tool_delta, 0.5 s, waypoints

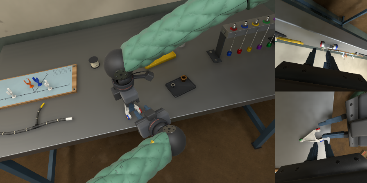R -92 583 401, 1 100 0, 43 0 -90, 22. L -52 625 398, -44 44 79, -88 0 -48, 33. Camera 670, -8 78 62, 99 11 0

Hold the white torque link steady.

R463496532500499493497 L499499501500500500500
